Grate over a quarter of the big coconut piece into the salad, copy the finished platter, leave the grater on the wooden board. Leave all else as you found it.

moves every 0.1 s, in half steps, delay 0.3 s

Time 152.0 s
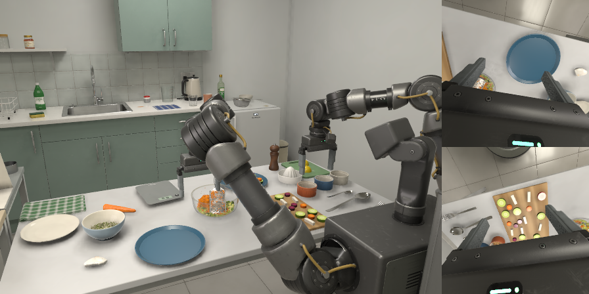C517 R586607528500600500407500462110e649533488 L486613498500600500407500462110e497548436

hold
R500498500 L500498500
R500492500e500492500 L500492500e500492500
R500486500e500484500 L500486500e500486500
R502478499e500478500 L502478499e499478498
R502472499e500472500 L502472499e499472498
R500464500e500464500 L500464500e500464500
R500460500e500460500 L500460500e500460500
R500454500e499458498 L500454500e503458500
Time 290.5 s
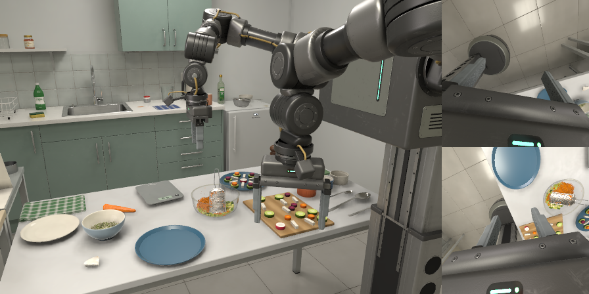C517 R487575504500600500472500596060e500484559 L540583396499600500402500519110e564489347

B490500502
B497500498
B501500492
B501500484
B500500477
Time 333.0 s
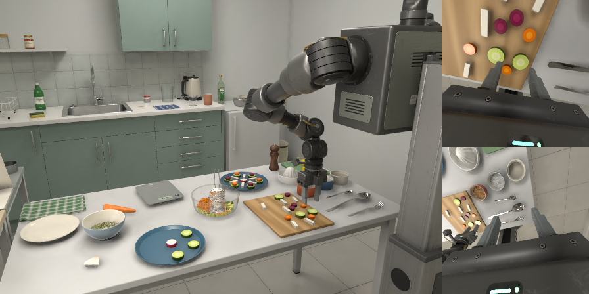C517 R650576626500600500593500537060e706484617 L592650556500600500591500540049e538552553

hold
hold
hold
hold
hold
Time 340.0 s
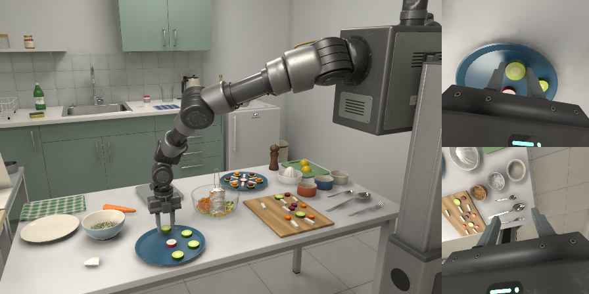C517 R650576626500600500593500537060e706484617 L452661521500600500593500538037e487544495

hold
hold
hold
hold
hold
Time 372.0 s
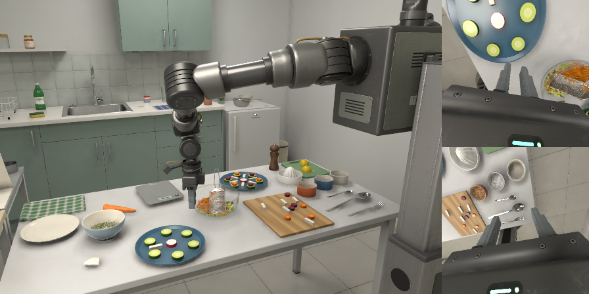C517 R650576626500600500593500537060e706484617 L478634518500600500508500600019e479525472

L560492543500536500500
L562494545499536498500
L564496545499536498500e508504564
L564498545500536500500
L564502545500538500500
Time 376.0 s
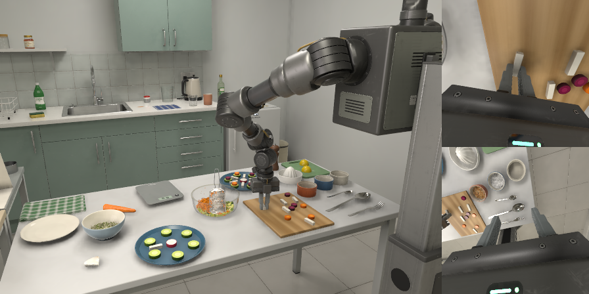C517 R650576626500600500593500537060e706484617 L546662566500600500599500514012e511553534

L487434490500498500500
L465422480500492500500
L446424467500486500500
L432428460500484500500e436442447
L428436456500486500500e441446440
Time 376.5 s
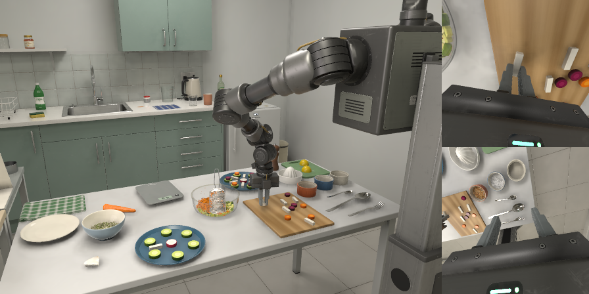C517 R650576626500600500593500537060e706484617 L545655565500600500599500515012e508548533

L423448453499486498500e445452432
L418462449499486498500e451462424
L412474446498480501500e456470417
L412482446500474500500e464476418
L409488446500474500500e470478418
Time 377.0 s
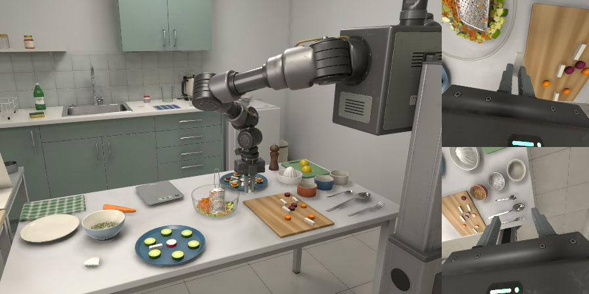C517 R650576626500600500593500537060e706484617 L528637555500600500596500527012e492534518

L411492447500476500500e475478421
L409496446500476500500
L409502446500478500500
L409508446498478501500
L411514444498478501500
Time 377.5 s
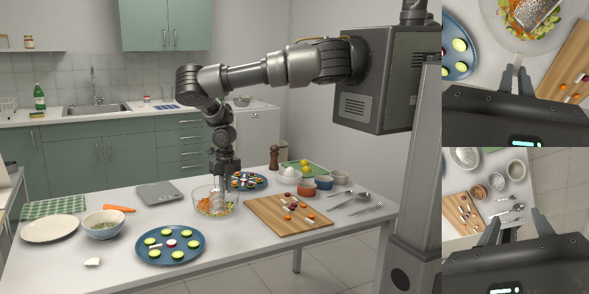C517 R650575626500600500593500537060e706484617 L504633540500600500588500547012e482527496

L413520448500476500500
L415528449500476500500
L416536451501480502500
L419544451501482502500
L424550454500484500500
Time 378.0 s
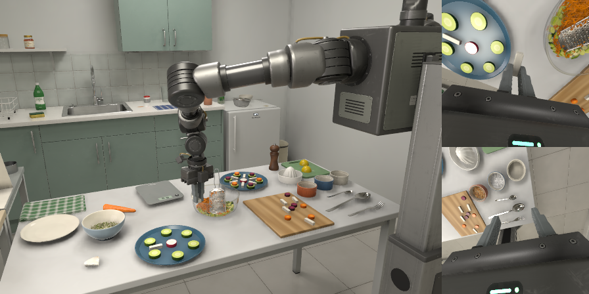C517 R650576626500600500593500537060e706484617 L479635526501600500576500565012e480526480

L430556457500486500500e507532520
L438558464500488503500
L451550473500490503500
L473530484
hold
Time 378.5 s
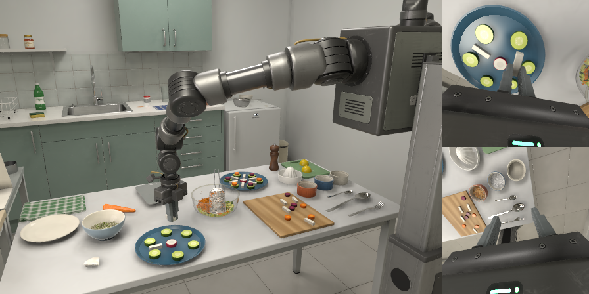C517 R650575626500600500593500537060e706484617 L458648513501600500564499577012e481532479

hold
L502498499
hold
hold
hold
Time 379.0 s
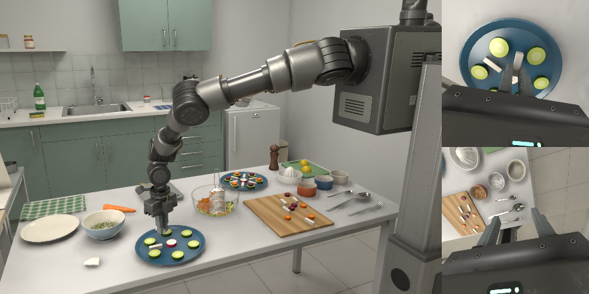C517 R650576626500600500593500537060e706484617 L451655509500600500561500579012e482538482

hold
L500518500500498500500
L500538500
L503544500
L501536502500500500507
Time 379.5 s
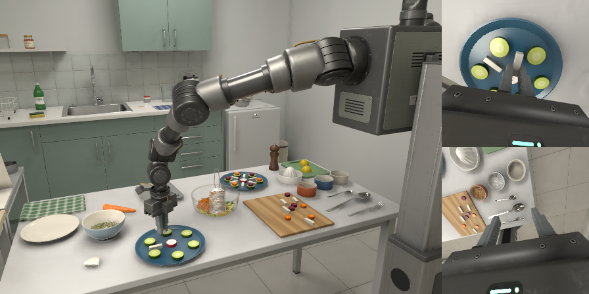C517 R650576626500600500593500537060e706484617 L451655509500600500561500579012e482538482

L501520502
hold
hold
hold
hold
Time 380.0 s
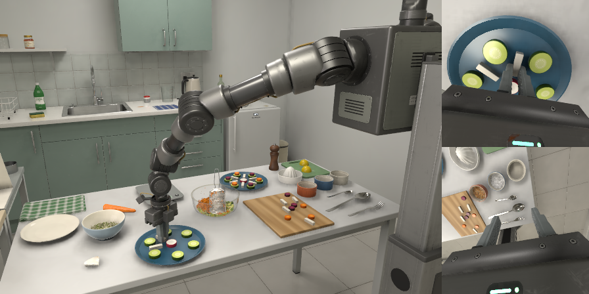C517 R650576626500600500593500537060e706484617 L451664509500600500560500580012e486546486

hold
hold
L507464505500502500500
L519430510500504500500
L542416522500506500500
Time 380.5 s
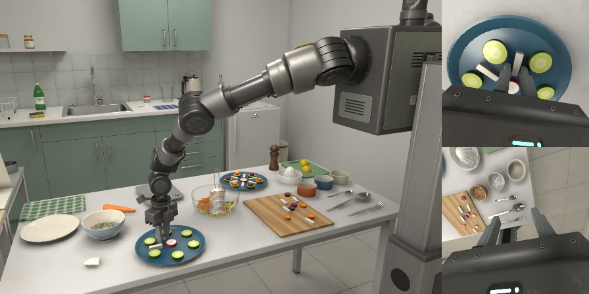C517 R650576626500600500593500537060e706484617 L452664509500600500560500580019e486546486

L567422535500508500500
L577430545500510500500
L581436546500510497500
L587448550500508497500
L592458553499508498500e497480521
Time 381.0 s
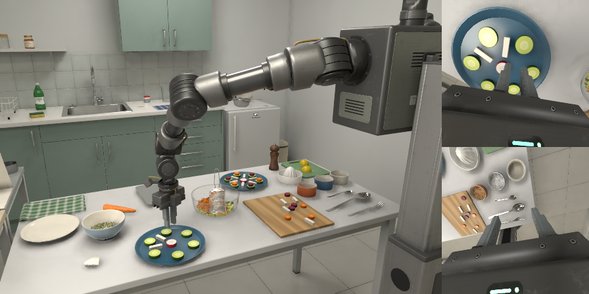C517 R650575625500600500593500537060e706484617 L460648514499600500563500577019e481532478

L596470555500512500500
L598476556500516500500
L598482556499518498500
L599486555499518498500
L598492553499516498500
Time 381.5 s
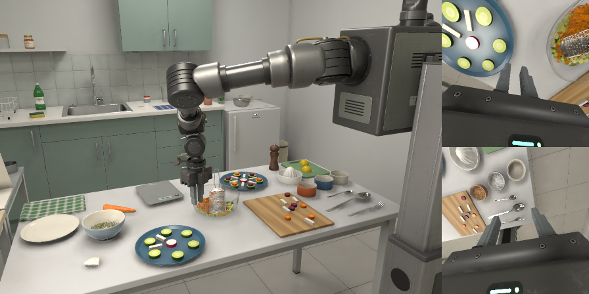C517 R650576626500600500593500537060e706484617 L484635527500600500570500571019e479526480

L599494555500514500500e521510587
L600498556500514500500
L598500556500514500500
L599506555499514498500
L600510556500516500500
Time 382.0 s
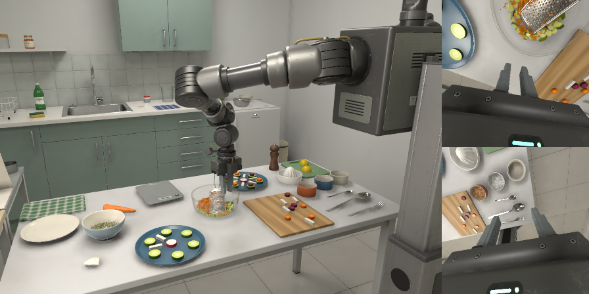C517 R650575626500600500593500537060e706484617 L510632542500600500580500559019e483528499

L596516555500516500500
L596522555502514499500
L595530553502512499500e570530582
L594538552500512500500
L590546550500512500500
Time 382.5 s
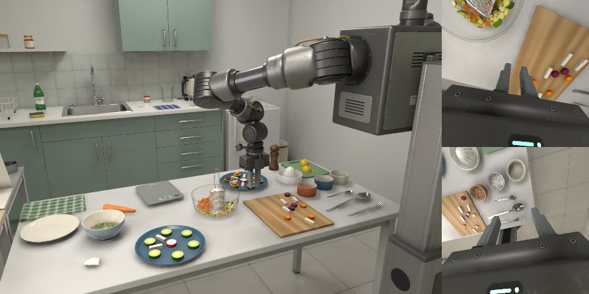C517 R650576626500600500593500537060e706484617 L537634557500600500588500547019e495535524

L584552547500510500500
L575552542500510500500
L560546533502508499500
L534528518
L511510507
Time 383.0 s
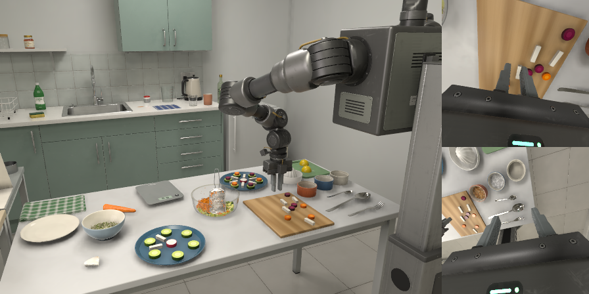C517 R650576626500600500593500537060e706484617 L561645571500600499593500538019e516545543

hold
hold
hold
hold
hold
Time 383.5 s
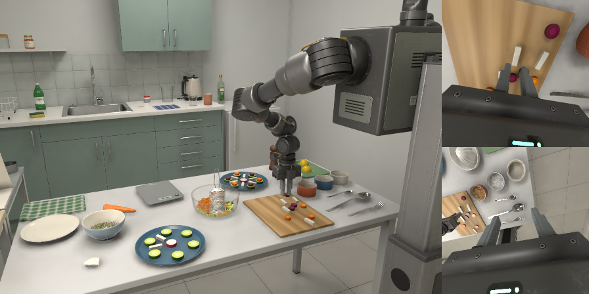C517 R650576626500600500593500537060e706484617 L570651575500600500594500534019e525550547

hold
L500504500
L499522498
L499544498
L500550500500498500500
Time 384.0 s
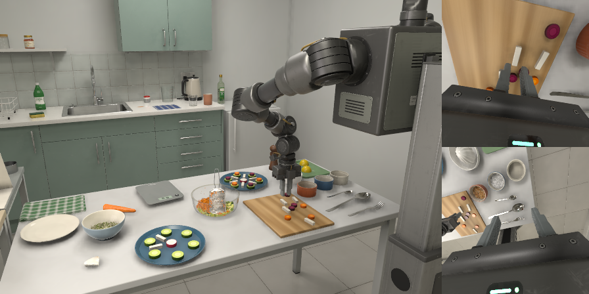C517 R650576626500600500593500537060e706484617 L570651575501600500594499534019e525550547

L502544499
L500524500
hold
hold
L500500500501500502496
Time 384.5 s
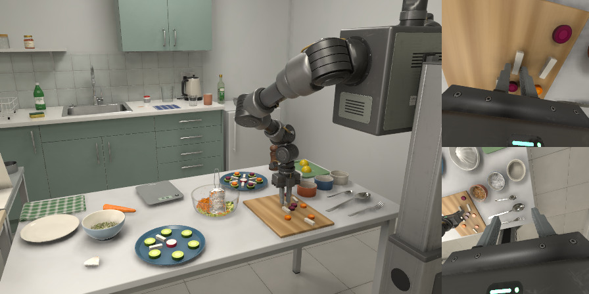C517 R650576626500600500593500537060e706484617 L569661575500600500594500535019e529556546

L500500500
hold
L500498500500500500496
hold
L500500500500500500497
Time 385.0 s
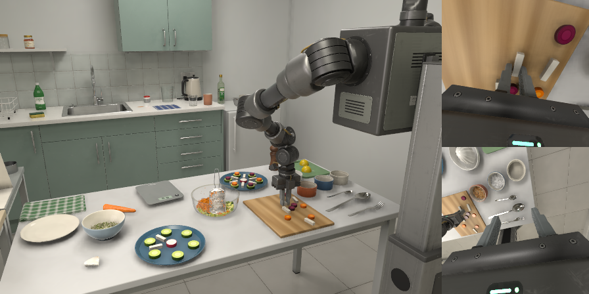C517 R650576626500600500593500537060e706484617 L569662575500600500594500535015e529557546

hold
hold
hold
hold
hold
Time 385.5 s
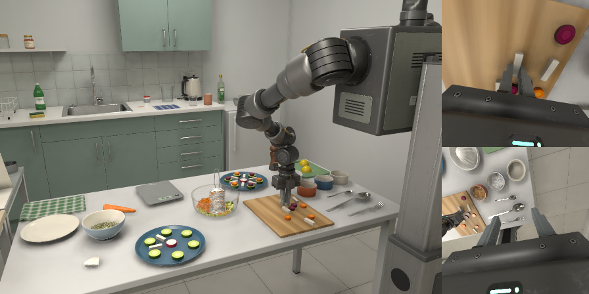C517 R650576626500600500593500537060e706484617 L569662575500600500594500535012e529557546

L495466497
L484434490500502500500
L462422480500506500500e441440492
L442426465499508498500
L430432457499508498500
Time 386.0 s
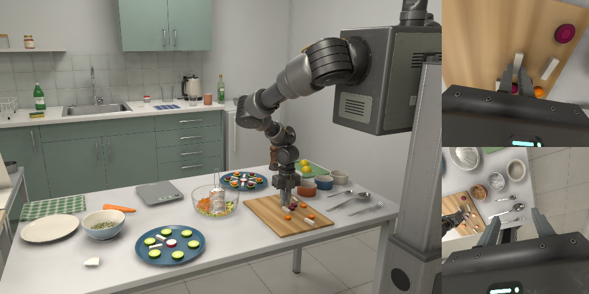C517 R650576626500600500593500537060e706484617 L569660575500600500594500535012e528555546

L423438455498508501500
L419450454498508501500
L413462450499508498500
L411472447499510498500
L409480446500512500500
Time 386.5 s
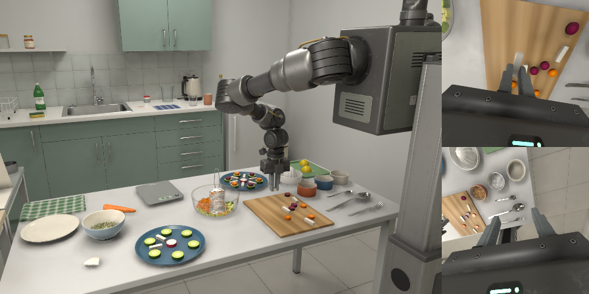C517 R650576626500600500593500537060e706484617 L554641566500600500596500529012e509541539

L409488446500514500500
L409490449500514500500e453472420
L408494447498514501500e458472420
L411498447498512501500e465476422
L408502447500512500500
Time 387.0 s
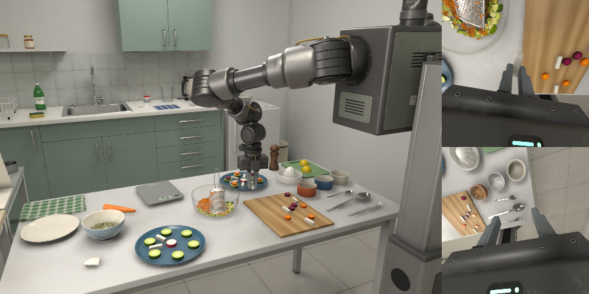C517 R650576626500600500593500537060e706484617 L530633553500600500598500519012e491532518

L406504448500512500500
L409512446500512500500
L409516446500512500500
L411522447500512500500
L410528450501512502500
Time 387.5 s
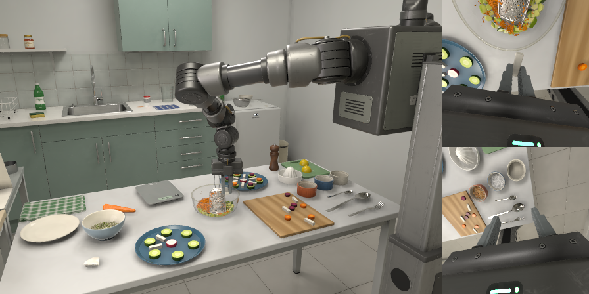C517 R650576626500600500593500537060e706484617 L505633539500600500600500507012e482526496

L413536450501512502500
L416542451500510500500e500508482
L419550454500510500500
L423554458500510500500
L435554461500508500500
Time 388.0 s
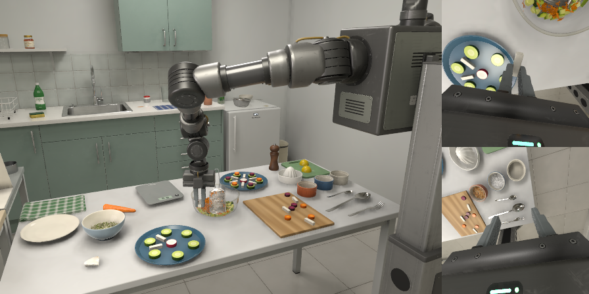C517 R650576626500600500593500537060e706484617 L481640525500600500600500496012e480526481

L449546470501506502500
L470528483
hold
L500500500
hold
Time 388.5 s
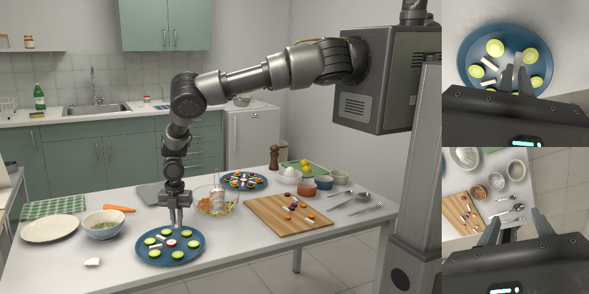C517 R650576626500600500593500537060e706484617 L462654514501600500599499488012e481533483

hold
hold
hold
hold
hold
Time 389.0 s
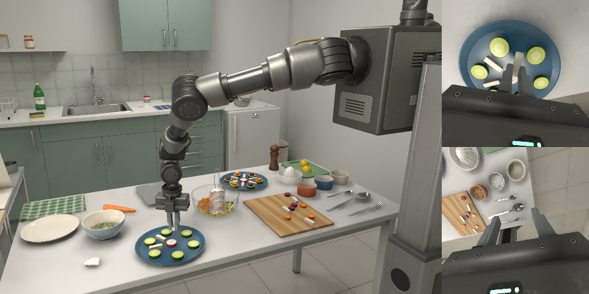C517 R650576626500600500593500537060e706484617 L461655513500600500599500488012e482534483

hold
L501520502
L500538500
L502542499
L500534500500500500507
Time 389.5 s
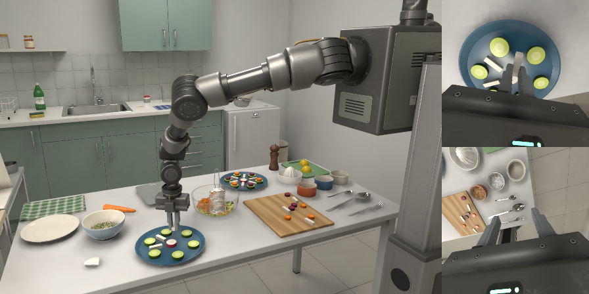C517 R650576626500600500593500537060e706484617 L461655513500600500599500488012e482534483

L500520500
hold
hold
hold
hold
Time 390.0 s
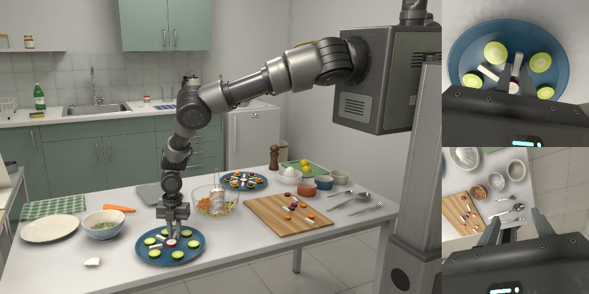C517 R650576626500600500593500537060e706484617 L461664513500600500599500488019e484542487

hold
hold
L507466505
L516434510
L539420524500496500500
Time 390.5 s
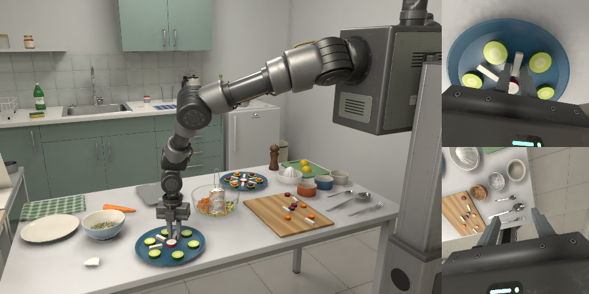C517 R650576626500600500593500537060e706484617 L461664513500600500599500488019e484542487

L562426536500494500500
L573432546500494500500
L574438547e494466508
L580448550499496498500
L585458551499494498500
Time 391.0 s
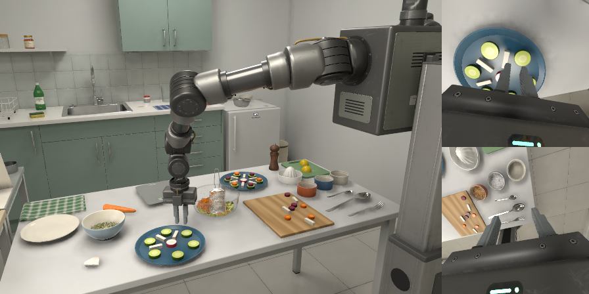C517 R650576626500600500593500537060e706484617 L467651517500600500599500490019e480530481

L589468556500492500500
L591474554500492500500
L593480557499492498500
L592486556499492498503e518506579
L592490559500492500500
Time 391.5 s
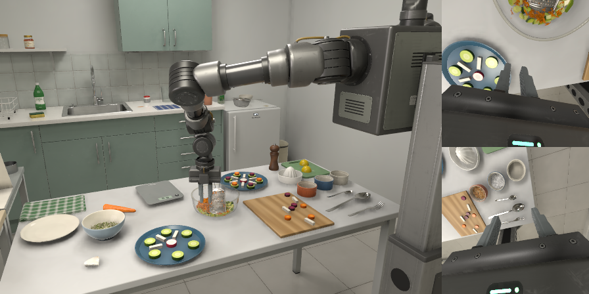C517 R650576626500600500593500537060e706484617 L491636531500600500600500495019e480525487

L593492557500492500500
L593494557500492500500
L593496554499492498500
L592500556500492500500
L593504557500492500500e555516590
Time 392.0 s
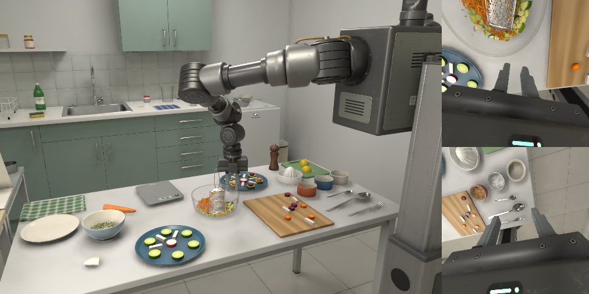C517 R650576626500600500593500537060e706484617 L515632547500600500600500503022e485527507

L593508557500492500500e561516587
L590512557500490500500
L591518554500492500500
L591524554500492500500
L588532554500492500500
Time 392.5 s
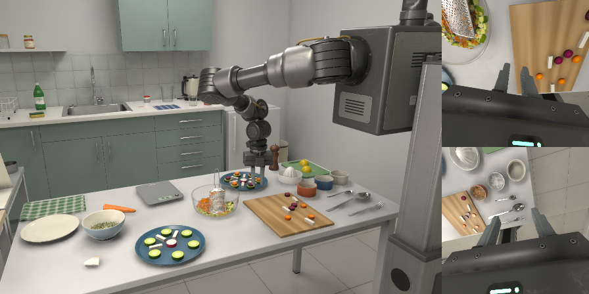C517 R650576626500600500593500537060e706484617 L541632562500600500599500510022e499532531

L585536554502494499500
L585544551502494499500
L581550549
L570550543501496502500
L555544534501496502500
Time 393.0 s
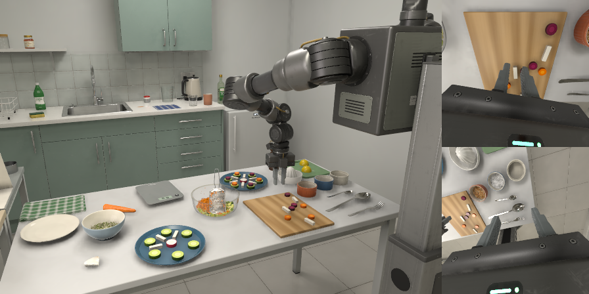C517 R650576626500600500593500537060e706484617 L565640577500600499598500518022e520541548

L531526518
L510508505502498499500
hold
hold
L500500500
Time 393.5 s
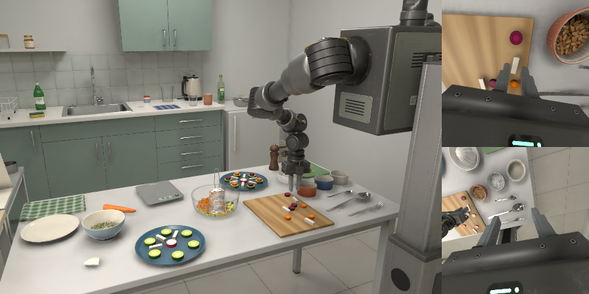C517 R650576626500600500593500537060e706484617 L581651587500600499598501521022e540550555

hold
hold
hold
hold
L497524500500498500500
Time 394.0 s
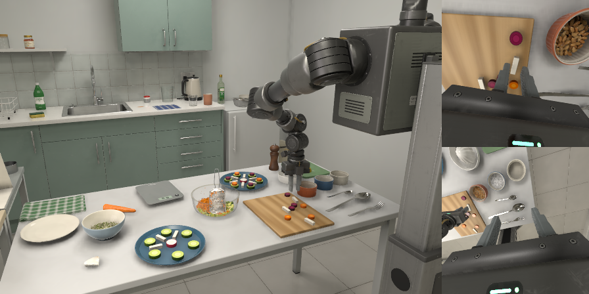C517 R650576626500600500593500537060e706484617 L581651587500600500597500522022e540550555

L498546501500496500496
L500552500
L500542500
L500524500
L500508500500500500496
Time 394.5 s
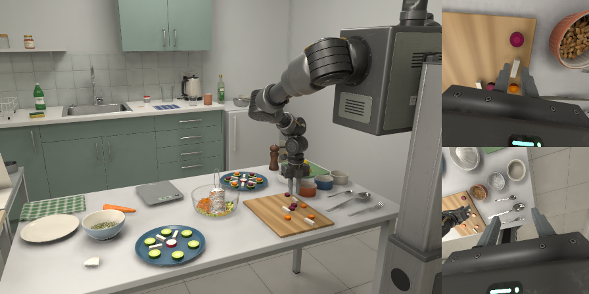C517 R650576626500600500593500537060e706484617 L581655587500600500597500523022e542553554

hold
L499500498500500500496
L500498500
L500498500501500502497
hold
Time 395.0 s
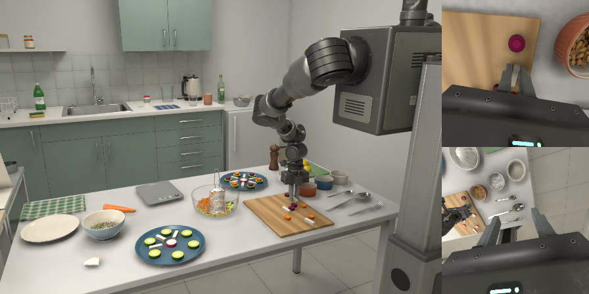C517 R650576626500600500593500537060e706484617 L581662587500600500597500524014e545557553

L500500500500500500500
hold
hold
hold
hold
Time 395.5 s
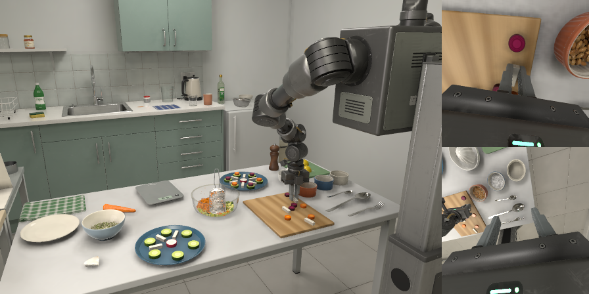C517 R650576626500600500593500537060e706484617 L581662587500600500597500524012e544557553

L493466495500498500500e477474504
L483434486500494500500e451456505
L461422473500482500500
L441428455500474500500
L428432449500470500500
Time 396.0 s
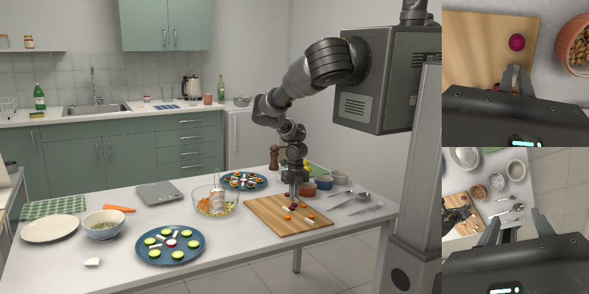C517 R650576626500600500593500537060e706484617 L581660587500600500597500524012e543555554

L422438445499470498500
L418450441499472498500
L418462441497476500500
L424474444498472501500
L432482450500468500500
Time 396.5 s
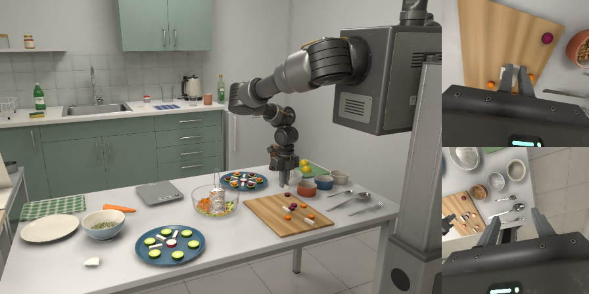C517 R650576626500600500593500537060e706484617 L565641576500600501589500545012e520544546

L436488452500466500500
L436492452497464500500e450484441
L432494450497462500500e451482436
L429494447500464500500
L425496446500464500500
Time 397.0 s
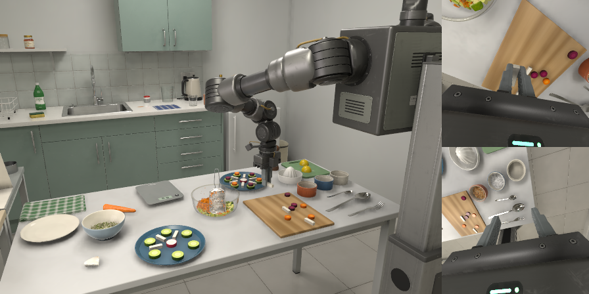C517 R650576626500600500593500537060e706484617 L546634562500600501574499567012e501539530

L422498443500462500500
L421500441500462500500
L421504441500464500500
L422506445500464500500
L422510445500464500500
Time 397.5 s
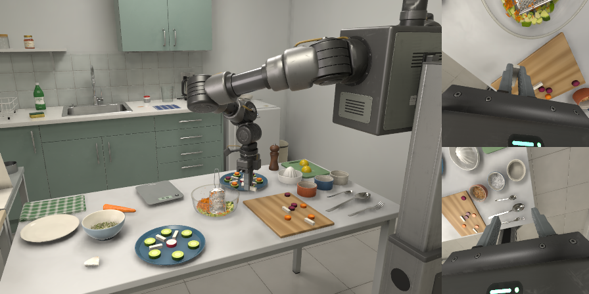C517 R650576626500600500593500537060e706484617 L526633548500600500546500589012e488535509

L425512446498464501500e485484429
L429516447500464500500e489484438
L428520449500464500500
L428526449500466500500
L423532447501468502500
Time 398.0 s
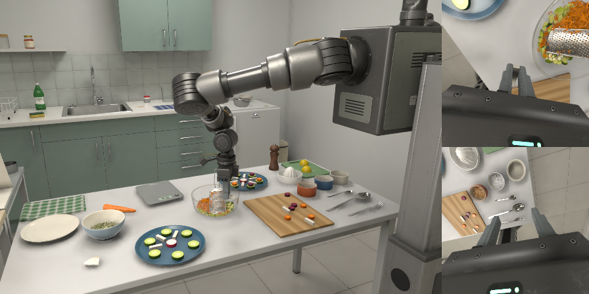C517 R650576626500600500593500537060e706484617 L505635533500600500514500599012e481532487

L422540443501468502500
L422548443500470500500
L425552446500472500500
L434552453500474500500
L446548462500476500500
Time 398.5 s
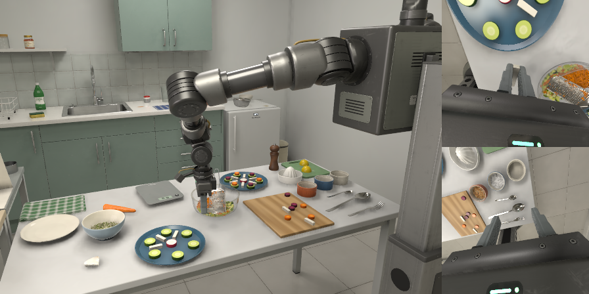C517 R650576626500600500593500537060e706484617 L485643518500600500482500598012e481531473

L471528478
L491508492500496503500
hold
hold
L500500500
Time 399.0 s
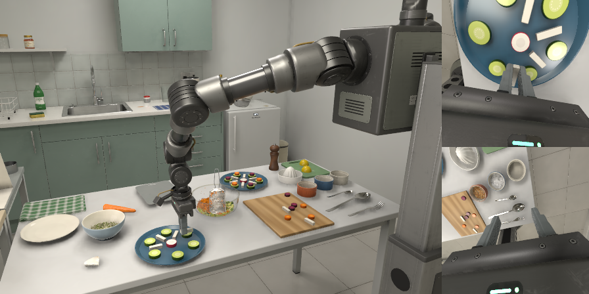C517 R650576626500600500593500537060e706484617 L469655507501600500461500592012e482536471

hold
hold
hold
hold
L502518499
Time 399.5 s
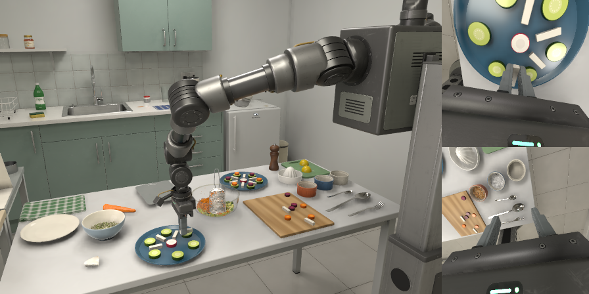C517 R650576626500600500593500537060e706484617 L469655507500600500461500592012e482536471

L502538499
L503542500
L498534501500500500507
L500520500
L500506500
